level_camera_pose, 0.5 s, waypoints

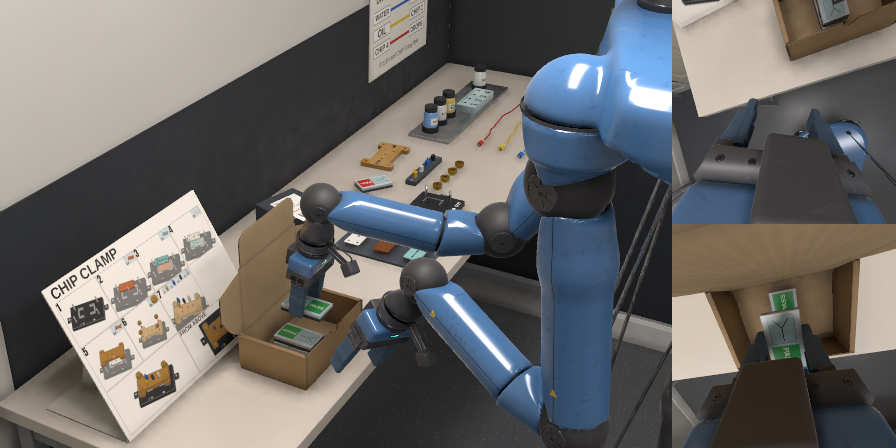R -67 1045 1581, -16 98 9, 49 0 87, 49. L 28 1028 1379, -46 85 25, 79 26 56, 72. Base. Camera 1160, 0 48 87, 100 1 0
R483761645484598509549500587049 L507757595454585525579526556072 B500500500

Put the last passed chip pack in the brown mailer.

R482766647484598509549500587045 L507757595454586524579526556072
